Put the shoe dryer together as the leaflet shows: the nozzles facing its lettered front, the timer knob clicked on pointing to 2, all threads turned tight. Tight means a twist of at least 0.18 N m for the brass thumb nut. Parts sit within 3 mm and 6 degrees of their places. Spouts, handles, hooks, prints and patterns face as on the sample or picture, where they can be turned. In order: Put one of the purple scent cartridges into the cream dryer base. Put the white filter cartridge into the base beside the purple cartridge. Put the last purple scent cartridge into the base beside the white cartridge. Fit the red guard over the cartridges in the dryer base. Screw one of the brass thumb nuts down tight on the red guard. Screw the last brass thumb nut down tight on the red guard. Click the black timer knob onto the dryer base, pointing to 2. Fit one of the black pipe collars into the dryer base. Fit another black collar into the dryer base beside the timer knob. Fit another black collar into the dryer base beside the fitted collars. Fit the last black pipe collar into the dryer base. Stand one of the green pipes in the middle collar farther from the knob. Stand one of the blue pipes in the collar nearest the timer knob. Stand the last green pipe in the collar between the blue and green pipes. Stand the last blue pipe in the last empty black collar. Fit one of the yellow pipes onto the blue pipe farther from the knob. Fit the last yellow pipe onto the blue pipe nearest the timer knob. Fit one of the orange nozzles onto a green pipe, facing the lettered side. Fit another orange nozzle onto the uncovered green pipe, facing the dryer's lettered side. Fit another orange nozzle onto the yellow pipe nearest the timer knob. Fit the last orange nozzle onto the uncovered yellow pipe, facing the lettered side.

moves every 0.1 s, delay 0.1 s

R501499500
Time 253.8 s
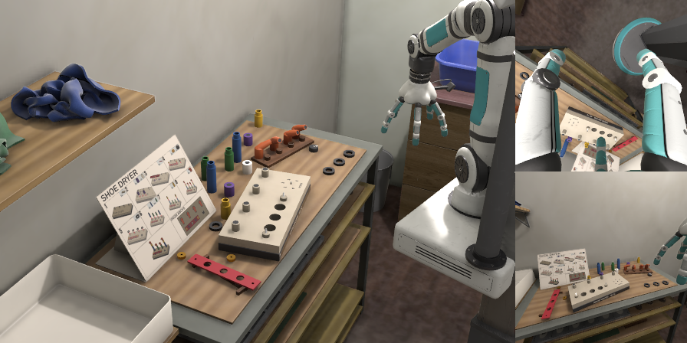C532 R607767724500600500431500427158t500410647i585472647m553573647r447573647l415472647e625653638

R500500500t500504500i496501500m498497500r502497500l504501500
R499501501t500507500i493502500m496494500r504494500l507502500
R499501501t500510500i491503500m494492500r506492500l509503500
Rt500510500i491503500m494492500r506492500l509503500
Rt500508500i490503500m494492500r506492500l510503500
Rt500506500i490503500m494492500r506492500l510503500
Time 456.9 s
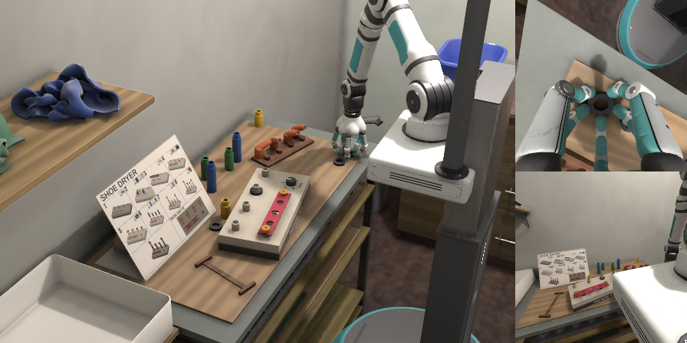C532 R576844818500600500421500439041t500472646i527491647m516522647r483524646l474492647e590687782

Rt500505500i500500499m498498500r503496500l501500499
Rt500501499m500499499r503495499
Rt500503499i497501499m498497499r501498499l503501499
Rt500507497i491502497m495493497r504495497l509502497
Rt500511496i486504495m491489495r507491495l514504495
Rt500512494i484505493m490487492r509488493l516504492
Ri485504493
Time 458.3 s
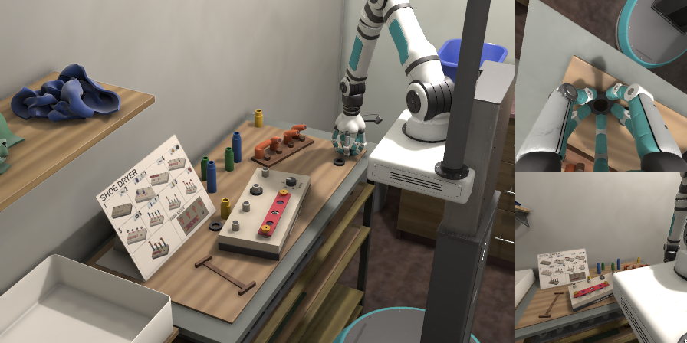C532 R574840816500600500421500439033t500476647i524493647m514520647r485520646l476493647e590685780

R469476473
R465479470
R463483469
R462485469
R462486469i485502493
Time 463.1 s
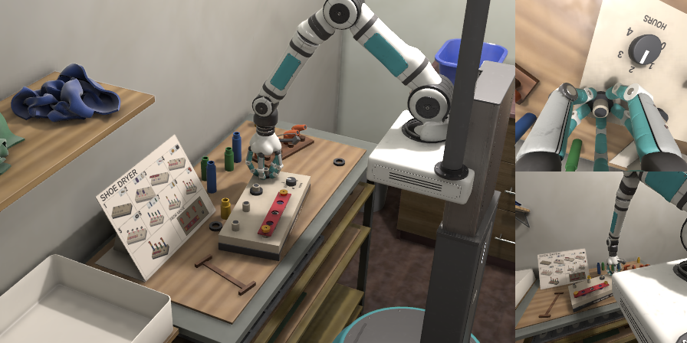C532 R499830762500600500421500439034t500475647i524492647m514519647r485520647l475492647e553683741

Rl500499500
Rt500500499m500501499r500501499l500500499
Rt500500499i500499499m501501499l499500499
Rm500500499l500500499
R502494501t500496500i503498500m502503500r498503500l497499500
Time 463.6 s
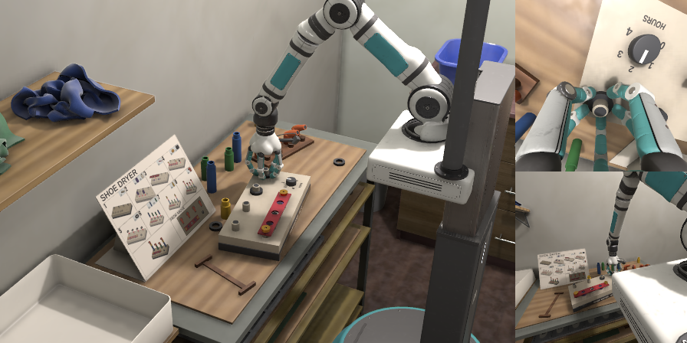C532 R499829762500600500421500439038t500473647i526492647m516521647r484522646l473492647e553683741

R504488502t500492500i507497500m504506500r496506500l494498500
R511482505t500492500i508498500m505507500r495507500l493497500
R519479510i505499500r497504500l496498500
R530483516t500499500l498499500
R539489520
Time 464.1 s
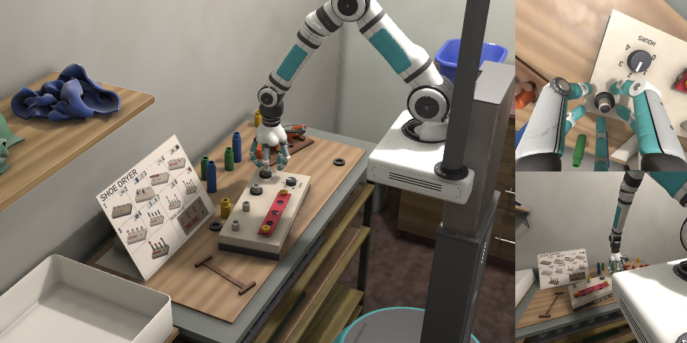C532 R505822765500600500421500439054t500464647i534489647m520528646r480528646l467489647e559677741

R544495523
R545499524
R543503526
R541506529
R541507530
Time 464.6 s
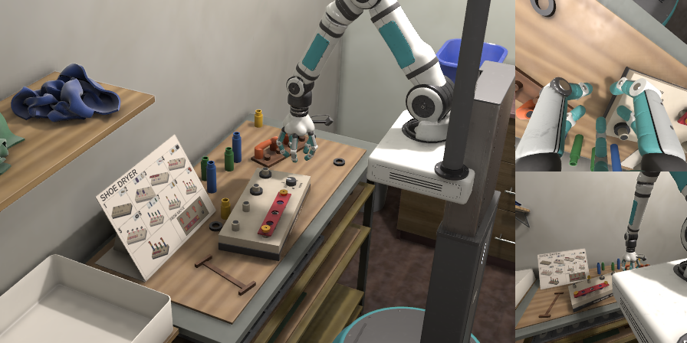C532 R529821778499600500421499439054t500465647i534489647m521529646r480528646l467489647e571671747

R541506530
R540505529
R541505529
R540506528
R539509527
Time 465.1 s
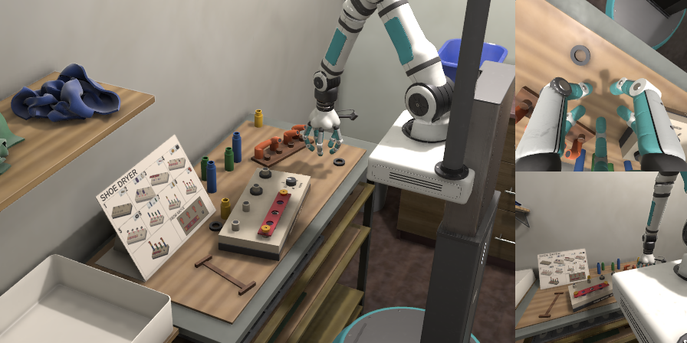C532 R551825794499600500421499439054t500465647i534489647m521529646r480528646l467489647e580671758

R533513522
R525517517
R516517510
R508515505
R503509501
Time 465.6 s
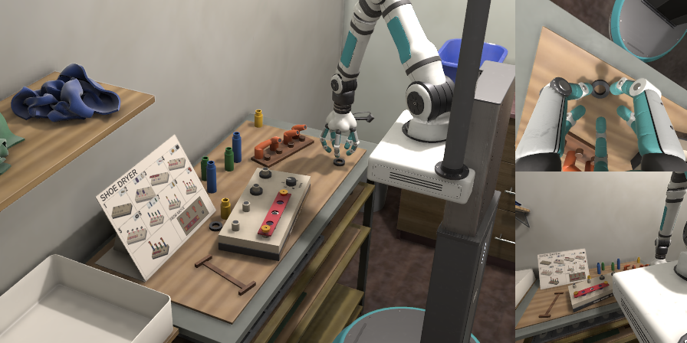C532 R565833803500600500421500439054t500465647i534489647m521529646r480528646l467489647e585676769

R501503500
hold
hold
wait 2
R500500499
hold
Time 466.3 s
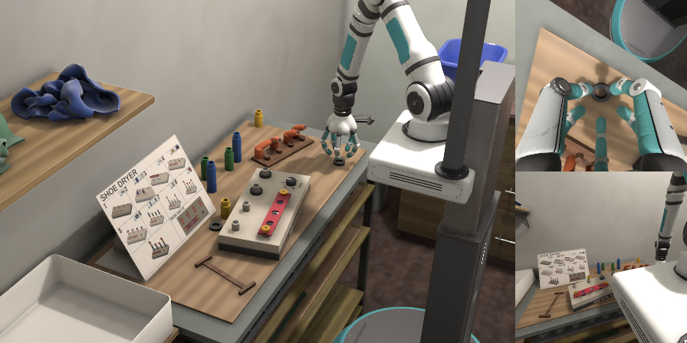C532 R565835804500600500421500439054t500465647i534489647m521529646r480528646l467489647e585678770

hold
R501499499
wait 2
R501509500t500502500i498500500m499499500r501500500l502501500
R501518500t500506500i495501500m497496500r503497500l505502500
R501519499
R501516499t500506500i495502500m497496500r502497500l505502500
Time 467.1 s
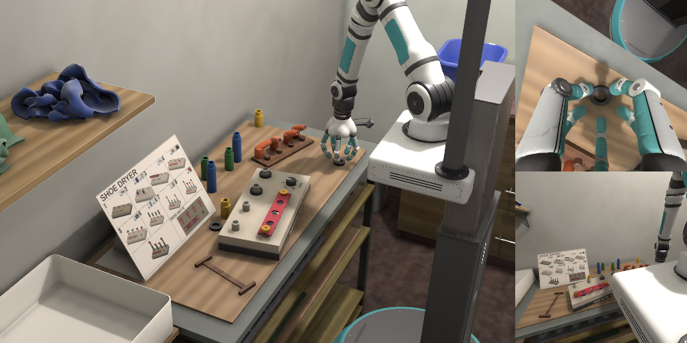C532 R565839803500600500421500439051t500467647i532489647m520527646r480527646l468490647e583681773

R501509499t500505500i495502500m497496500r502496500l505502500
R501503500t500505500i495502500m497496500r502497500l505502500
Rt500505500i495502500m497496500r502497500l505502500
Rt500501500i495502500m500499500r502497501l506501500
Rt500500499i495502499m500500499r503496500l501500499
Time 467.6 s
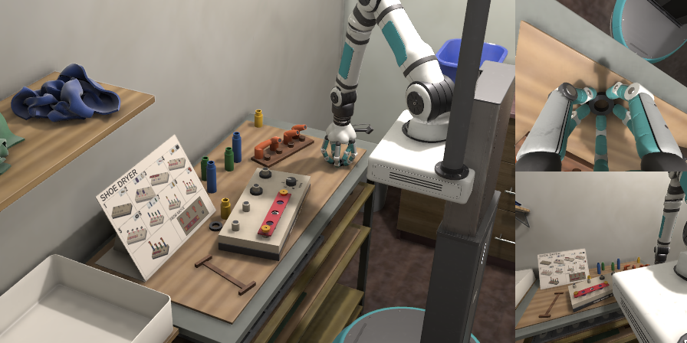C532 R565844804500600500421500439038t500475647i525492647m516523647r484523646l475492647e582684776

Rt500505498i495501498m496494497r503496498l506502497
R501499498t500509496i490503495m492490495r505493495l511503495
R500494497t500512495i486504493m490487493r508489493l515505493
R497486495
R489478486m491488494
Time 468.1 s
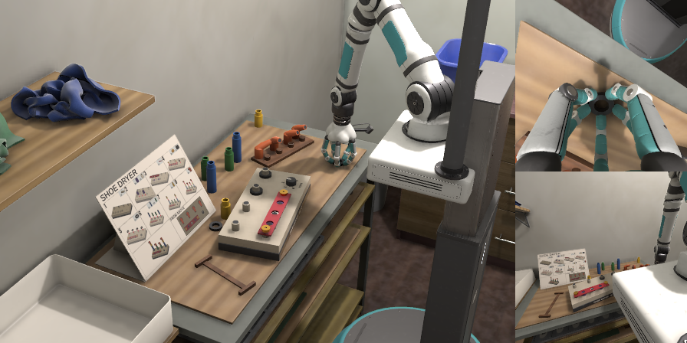C532 R565843803500600500421500439035t500476647i523493647m516522646r484521646l476492647e582684775

R480474475
R473475467
R469478464
R468482462
R468485461
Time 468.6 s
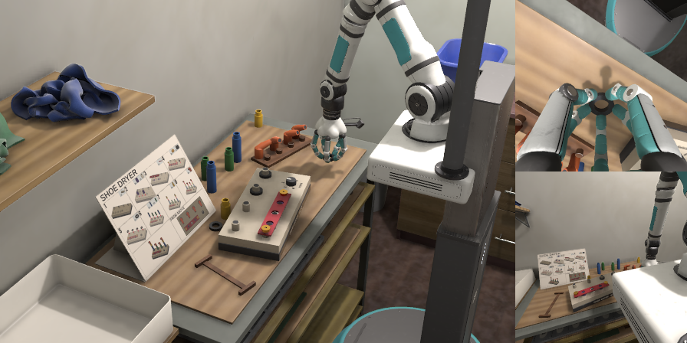C532 R553830790500600501420500439035t500477646i523493646m516522646r484521646l476492647e578674760

R467486461
R467486462
R467486462
R467486462
R467486462
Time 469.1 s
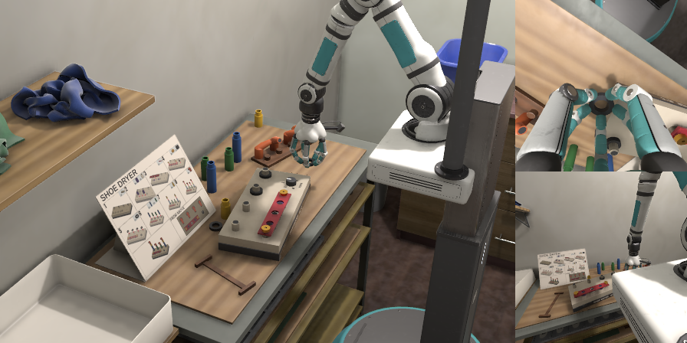C532 R534823768500600501421501439035t500477646i523493646m516522646r484521646l476492647e572669744

R467487461i487503493l514506493
R467489461
R467491461
R467491461
R467492461
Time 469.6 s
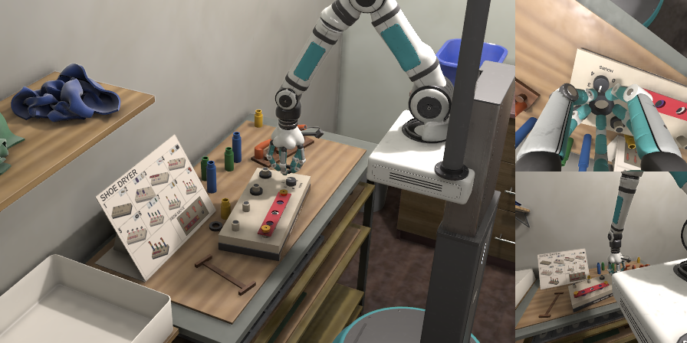C532 R514816747500600501420501439035t500477646i523493646m516522646r484521646l476493647e567668731

R467493461
R468494461
R468497462
R468501463
R473506467
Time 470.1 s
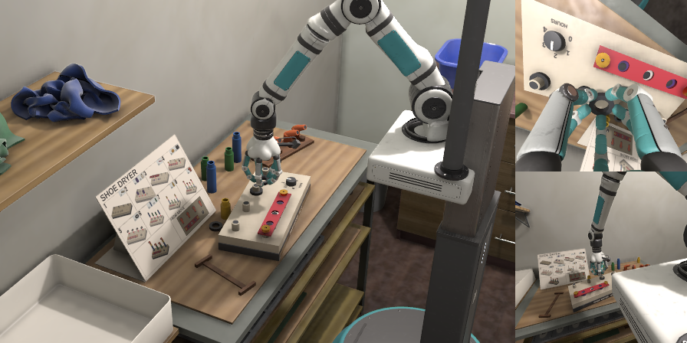C532 R495814725500600501420501439035t500477646i523493646m516522646r484521646l476493647e560672721

R479511474
R487513484i487502494r509489494l514507493
R494513493
R499508498
hold
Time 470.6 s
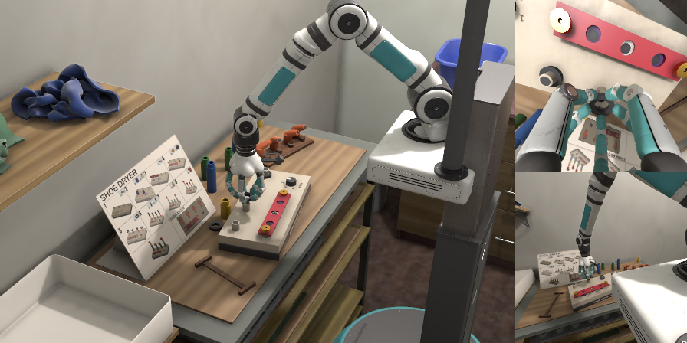C532 R484820713500600500421501439035t500477646i523493646m516522647r485522646l476493647e551680715

hold
hold
R501500501
Rt500509496m489489494r508489493l514506493
R501499500
hold
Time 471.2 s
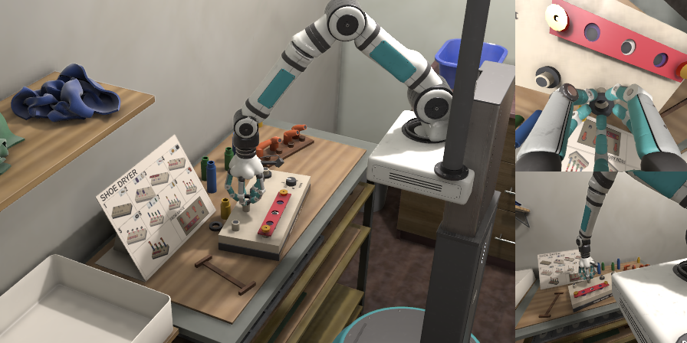C532 R484821713500600500421500439035t500477646i523493646m516522647r485522646l476493647e551681715

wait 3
R502499501
hold
R502499501
hold
hold
R502501501
R502504502
R502507502
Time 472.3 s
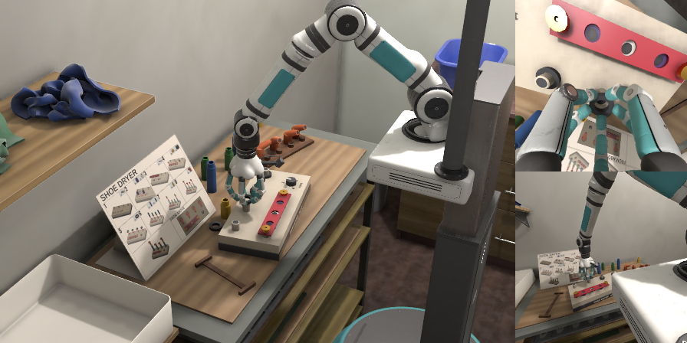C532 R484821713500600500421500439035t500477646i523493646m516522647r485522646l476493647e551681715

R501509501
R501512500
R502516500
R502513501
R502506501
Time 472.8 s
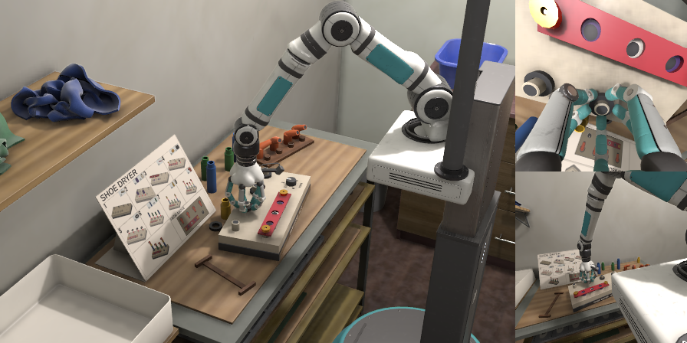C532 R484828713500600500421500439035t500477646i523493646m516522647r485522646l476493647e547684715

R502502501
hold
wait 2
R502498501t500504498i493501497m494494497r504494497l507503497
R502497501t500499500i499500500m500499500r500499500l501500500
Ri501500500m500501500r500501500l499500500
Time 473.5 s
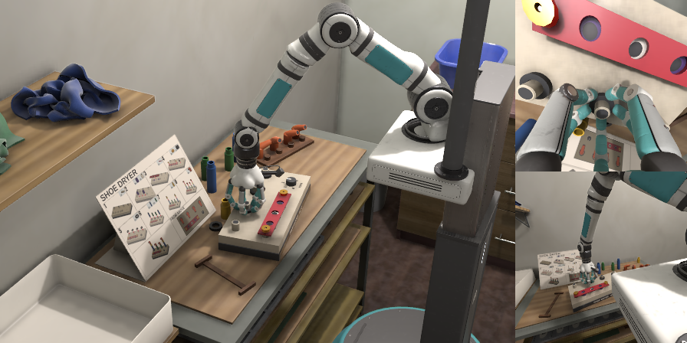C532 R484830713500600500421500439036t500477646i523493646m516523647r484522646l476493647e546686715

hold
Rt500499499i500499499m500500499r500500499l499500499
Rt500499500i501499500m500500499r499500500
R501498500i500499500
R500493500t500496501i503499500m502502500r497503500l497499501
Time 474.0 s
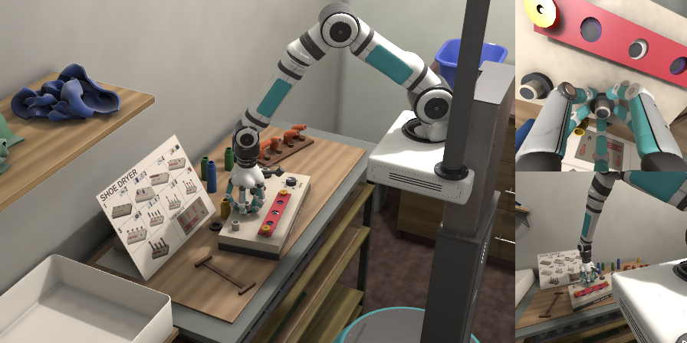C532 R484829713500600500421500439041t500475646i525493646m517525647r483524646l474493646e547685715

R498486499t500493500i505498500m504504500r496504500l495498500
R490480496i505498500m503503500r497504500l495498500
R479476492499501501500m501501500r499502500l497498500
R470481488494503502500m499499500r501500500
R465490484490504503500r501499500
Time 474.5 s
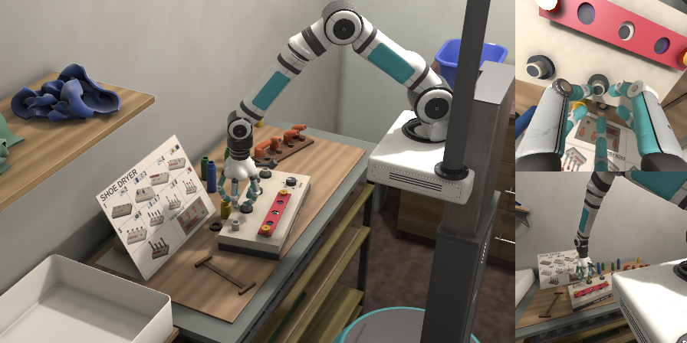C532 R477820711499600498420498440051t500468646i530491646m520528647r480528646l470491647e548683714

R462503484486506505500r501498500
R460513486484507507500
R466520492485506507500
R475524497489505506500
R486523502493503504500
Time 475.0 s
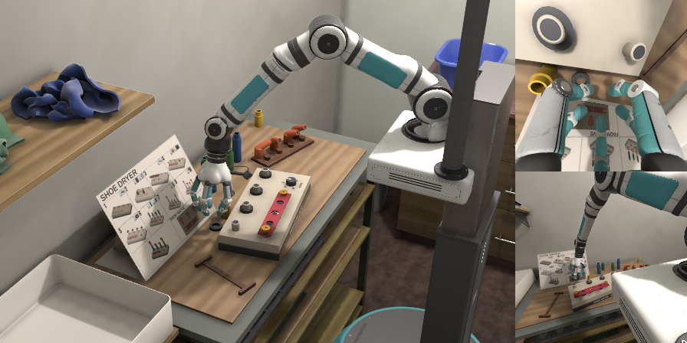C532 R456826703488596474415477452049t500468646i530490646m519527647r481526646l469490647e540695718

R496518504
R501510504
R502504502
hold
hold
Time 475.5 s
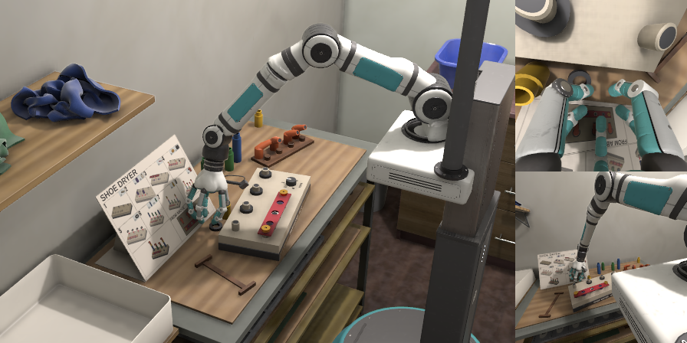C532 R454833704485594471415473455049t500468646i530490646m519526647r481526646l469490647e536702720

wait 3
R502503502t500503500i497501500m498497500r502498500l504501500
R502508504t500505500i496501500m497496500r502497500l505501500
R502510505i496501500m497495500r502497500l505501500
R503510504t500505500i495501500m497496500r502496500l504501500
R503509504t500503500i497501500r502496500
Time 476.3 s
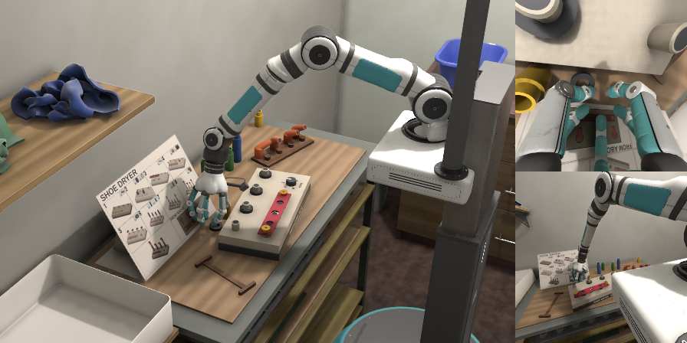C532 R454836705485594471415473455041t500472646i527491646m517523647r483524646l473491647e535704721

R503508504t500503499i496501499m497496498r503496499l505502498
R502506502t500501500i499500500m499499500r501500500l501501500
R501505500r501500500
R500502497
R499500493
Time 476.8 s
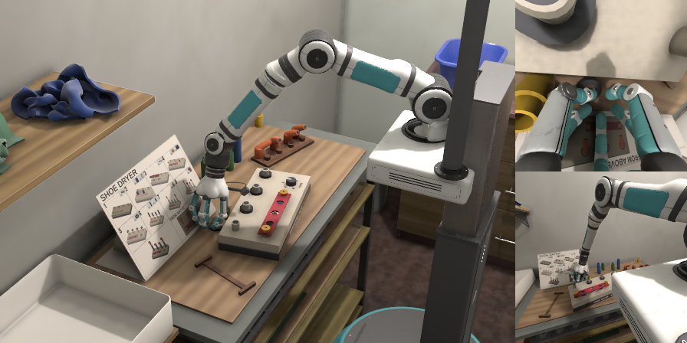C532 R455841707485594471415473455033t500476646i524492646m514520647r486520646l477493646e534707721

R496499487r499500501
R494498482
R492498478
R492499476
R491499475
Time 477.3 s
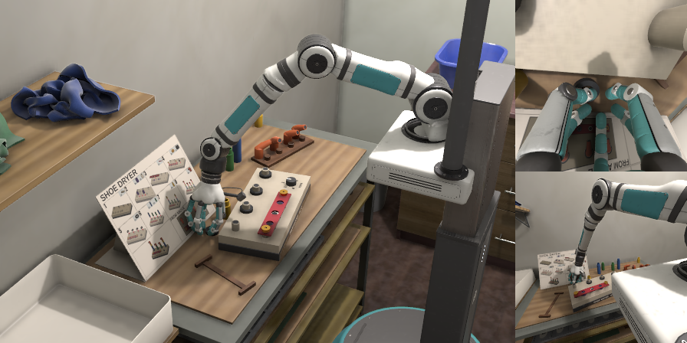C532 R451841699485594471415473455034t500476646i524492646m515520647r485520647l476493647e533709717

R491499475
R492499477
R493498480
R495498486
R498498491
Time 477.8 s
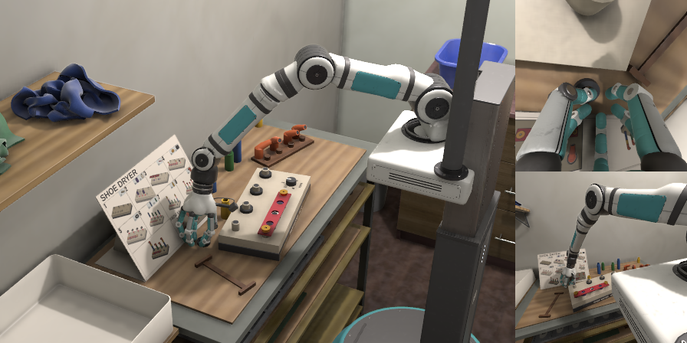C532 R446841686485595471415473455034t500476646i524492646m515520647r485520647l476493647e531714710

R500495498
R501491502
R502485503
R502483501
R501488500
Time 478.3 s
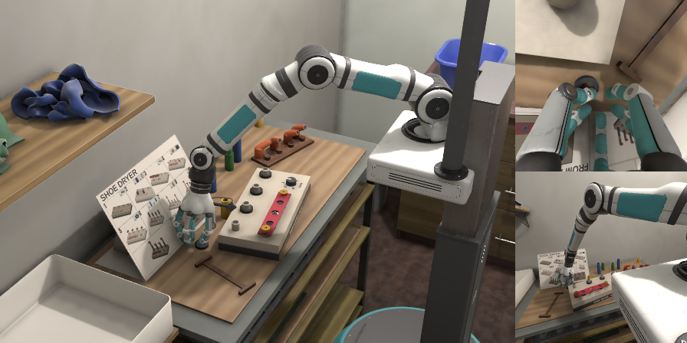C532 R445838684485594471415473455034t500476646i524492646m515520647r485520647l476493647e532712709

hold
hold
hold
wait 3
R506498503505499498500t500496500i503499500m502503500r498502500l497499500
R511498506511499495500t500493500i507498500m504506500r496505500l493498500
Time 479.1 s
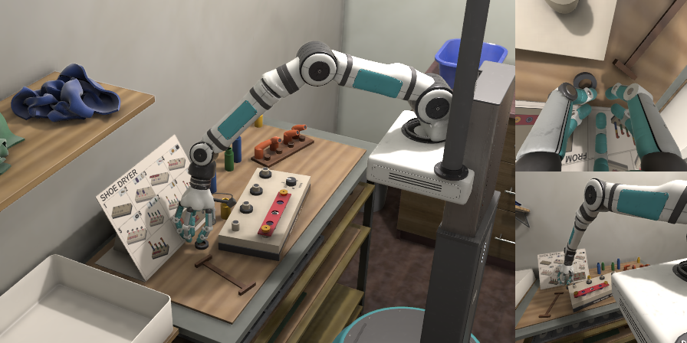C532 R445835684486595472415474454034t500475646i524492646m515520647r485520647l476493647e533710709

R512498505519498491500t500490500i509497500m506508500r495508500l491497500
R511498504523498489500
R507498504516499493500
Rl498499500
hold
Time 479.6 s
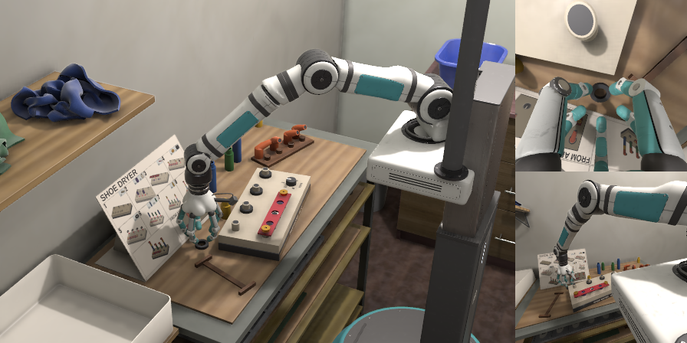C532 R450835687500600500414500448054t500465646i533489647m520528647r480528647l467490647e533713702

hold
hold
hold
hold
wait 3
R502509500t500503500i497501500m498497500r502496500l504501500
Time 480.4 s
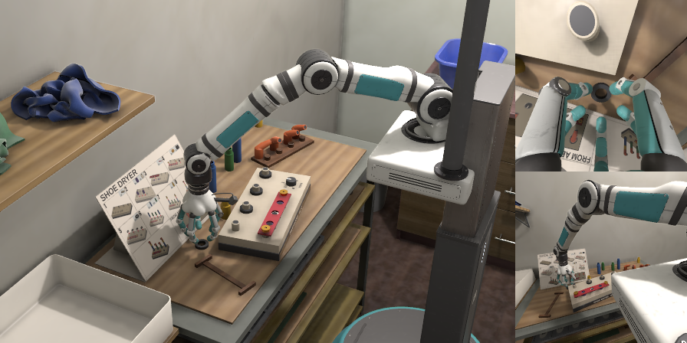C532 R450835687500600500414500448054t500465646i533489647m521529647r480528647l467489647e533713702

R502518500t500505500i495502500m497495500r503495500l505502500
R501519500m497495500r503495500l505502500
R501514500t500505500i495502500m496495500r504495500l505502500
R502509501t500505500i495502500m496495500r504495500l505501500
Rt500505500i495502500m496495500r504495500l505501500
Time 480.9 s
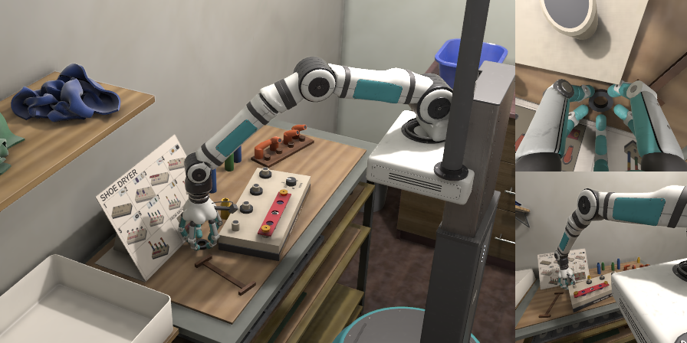C532 R450843687500600500414500448043t500470646i528491647m517523647r483523647l472491647e531719702

R501500501t500499500i495502500m498497500r504495500l506502500
Rt500499500i495502500m499499499r500499499l501500499
Rt500504498i496501498m496495497r503495497l505502497
Rt500509497i491503495m493491495r506491495l510504495
R502499500t500512495i486504492m490487492r510487492l515505492
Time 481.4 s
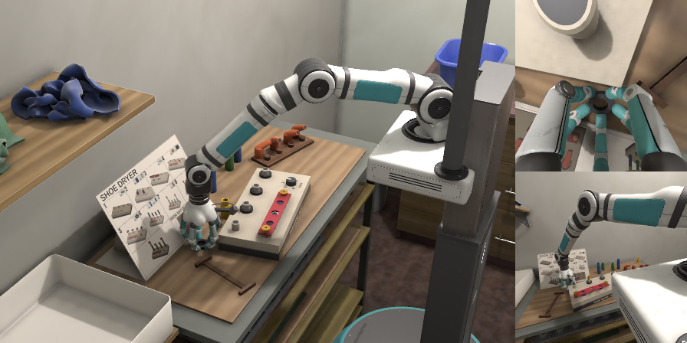C532 R450844687500600500414500448037t500472647i524492647m515521647r485520647l475491647e531719702

R502494500m490487493l515505493
R502486500t500510496r509487493
R505474501m491487493
R509464501
R516463502
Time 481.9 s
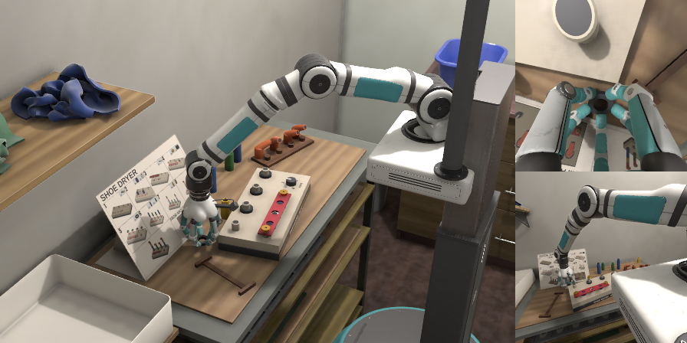C532 R451838687500600500414500448034t500473646i524492646m514520647r486519647l476491646e532714702

R523466502
R531469502
R536472502
R534477503i487505494m492486493l513506494
R529483503
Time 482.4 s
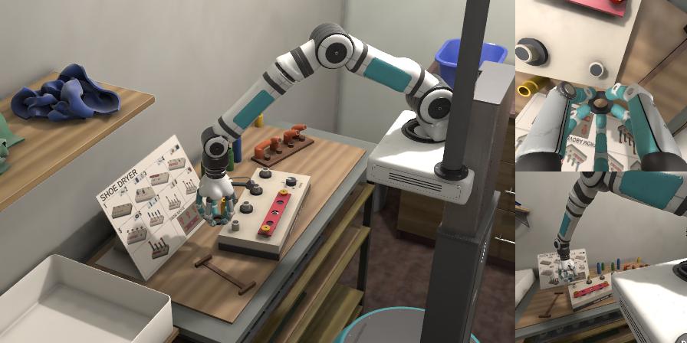C532 R464820688499600500415499448034t500473646i524492646m514520647r486519647l476491646e543693703

R522493502
R517501501
R511508500
R506511500
R503508501
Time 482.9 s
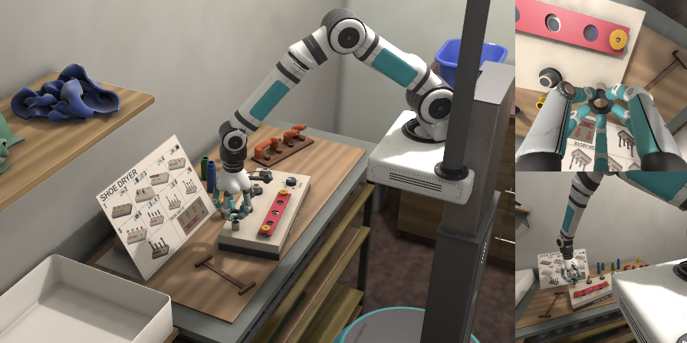C532 R475818688500600500414500448034t500473646i524492646m515520647r486519647l476492646e548685703

hold
hold
hold
R501499500
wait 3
R502502500
R501505500500500499500
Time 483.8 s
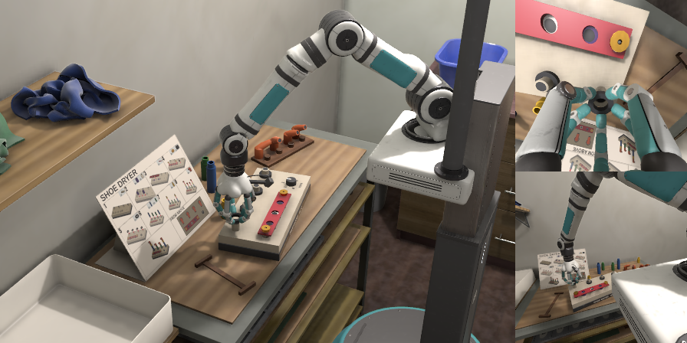C532 R476821688500600500414500448034t500473646i524492646m515520647r486519647l476492646e547686703

R501508500
R501509501
R502512501
R502514501
R501512500
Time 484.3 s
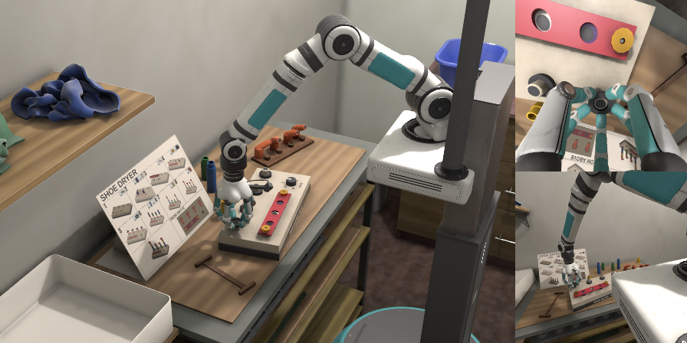C532 R476826688501600500414501448034t500473646i524492646m515520647r486519647l476492646e545689703

R501507500
Rt500511495i487505494m492485492l513506494
hold
hold
Rt500506498i493503497m496493497r504494497l506503497
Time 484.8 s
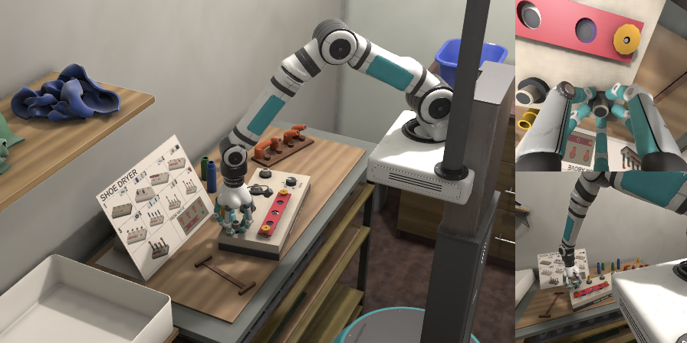C532 R476830688501600500414501448034t500473646i524492647m515520647r487519647l476492646e543692702

R501498500t500500501i499500500m499500500r500499500l500499500
Rt500499500i501500500m500501500r499500500l499500500
Rr500501500
R502498501t500499499i501500499m501500499r500501499l500500499
Rm501501499r500501499l499500499
Rm500500499l500500499
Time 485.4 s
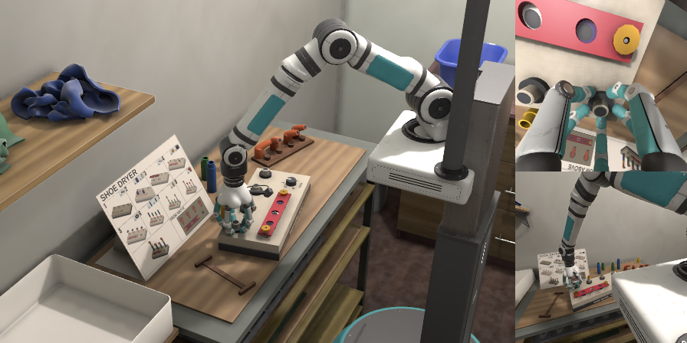C532 R476829688501600500414501448039t500471647i526492647m516522647r485521647l474491646e543692702

R501495501t500497500i503499500m502502500r498502500l497499500
R500488503m502502500r498502500
R497481513t500499500i503499500m502503500r497503500l497499500
R494477525i502499500r498503500l498500500
R490480537r498502500
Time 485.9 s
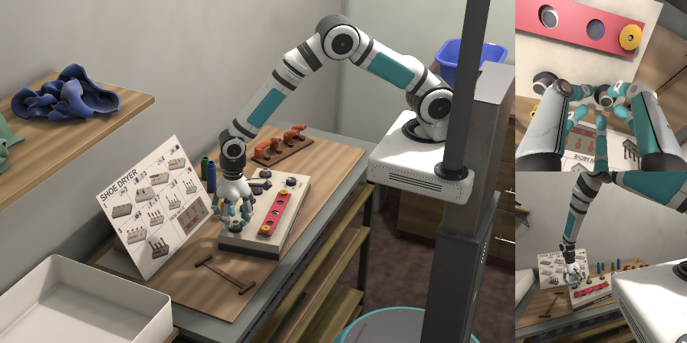C532 R474823692501600500415501448045t500469647i529491646m518524646r483524646l471490646e545689704

R487485545
R486489549t500499500
R486490549
R487490549
R487489549
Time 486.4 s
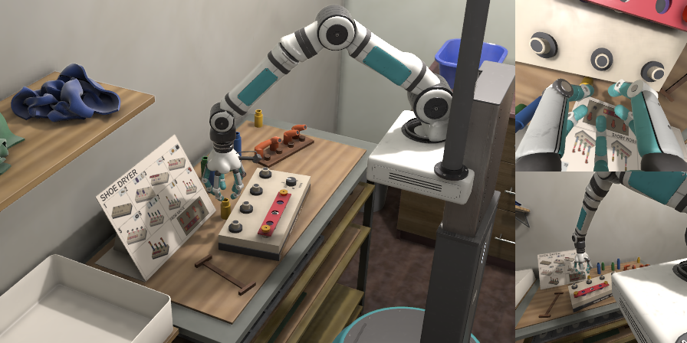C532 R467817717501600499414501448047t500468647i530490646m518525646r482525646l471490646e545688716

R487489549501500501500
R486489549
R486491549
R487493550
R487495550
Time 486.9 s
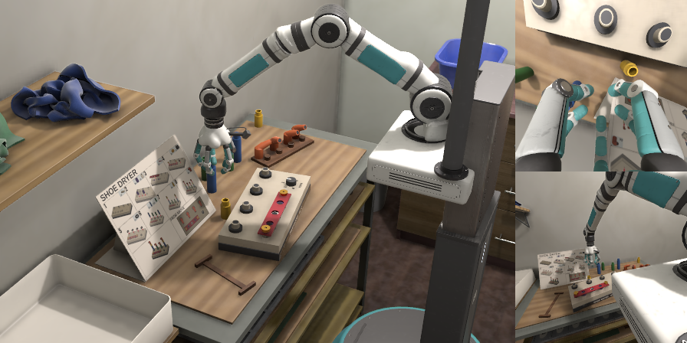C532 R459811745501600500415500448047t500468647i530490646m518525646r482525646l471490646e543691729

R486496550
R486500549
R487504548
R489510542
R491516532
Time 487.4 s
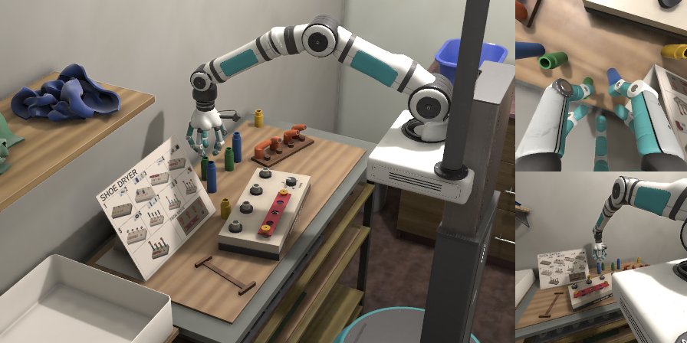C532 R452812772501600500415501448047t500468647i530490646m518525646r481525646l471490646e539703742

R495518520
R498516510
R500510504
R502504501
R502500500
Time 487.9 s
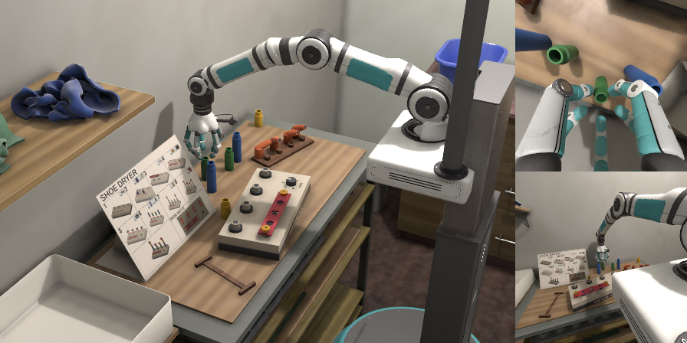C532 R449820780501600500415501448047t500468647i530490646m518525646r481525646l471490646e536715747

hold
hold
R501499500
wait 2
R501513500t500503500i497501500m498498500r502498500l502501500
R501526500t500505500i496502500m497496500r503496500l504501500
R502529500t500505500i496502500
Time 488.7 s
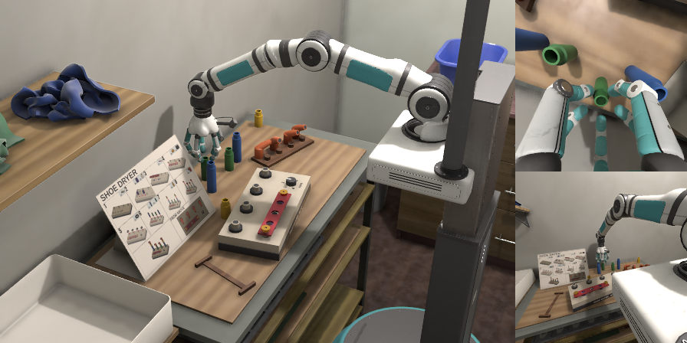C532 R449825780501600500415501448045t500470647i528491646m518524647r482525646l471491646e536717747

R502522501t500505500i496501500m497496500r503496500l504501500
R502513501t500505500i495501500m497496500r503496500l504501500
R501505500t500505500m497496500r503496500l504502500
R501500500t500505500i495502500m497496500r503496500l504502500
Rt500501500i495502500m498498500r503496500l504502500
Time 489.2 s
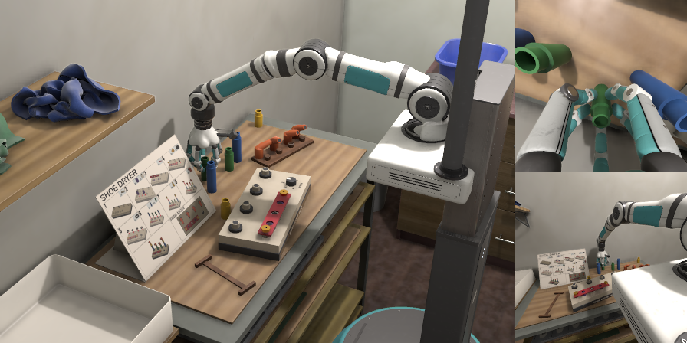C532 R449834780500600500415500448030t500477647i522493647m514519647r487519647l477493646e534724748

Rt500499500i495502500m500500499r500499500l504501500
Rt500503499i497501498m498496498r502497498l503501499
R502498500t500509496i491503495m494491495r506492495l508503495
R502492500t500513494i485505491m490486492r510487491l515505492
R503482499t500513494i483506491m489485491r511485491l516505491
